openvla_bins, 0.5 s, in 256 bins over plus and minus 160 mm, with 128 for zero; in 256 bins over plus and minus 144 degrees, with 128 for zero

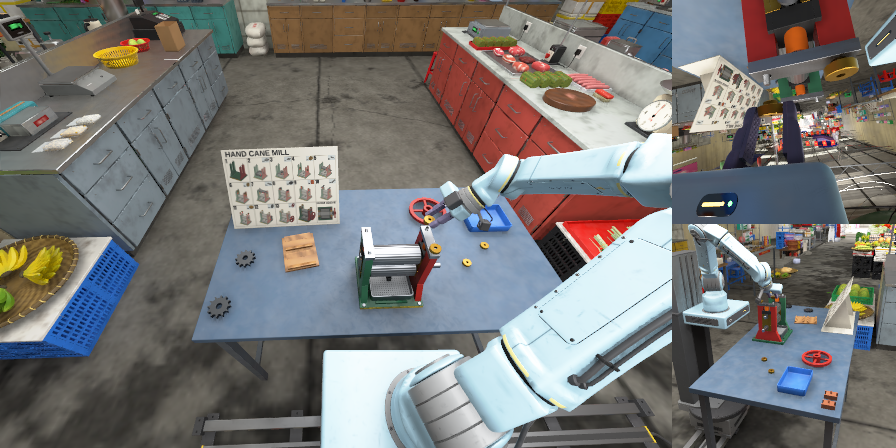R 259 -4 668, -64 52 57, 4 76 -65, 27. Base. Head 0 49. Camera 779, 0 -65 -76

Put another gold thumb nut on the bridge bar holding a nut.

129 131 132 128 128 128 67 128 128 128 128 128
